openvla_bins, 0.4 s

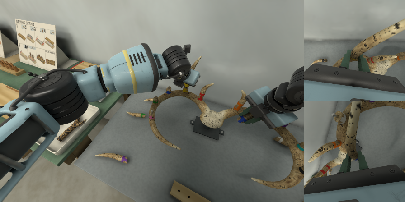R 343 61 444, 2 45 90, 35 84 -42, 21. L 158 -85 544, 43 13 90, 79 43 -44, 22. Base. Head 0 46. Camera 540, 0 -70 -72

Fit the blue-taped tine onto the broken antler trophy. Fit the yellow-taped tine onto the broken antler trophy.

128 128 128 128 128 128 3 128 133 133 128 128 128 3 128 128 128 128 128
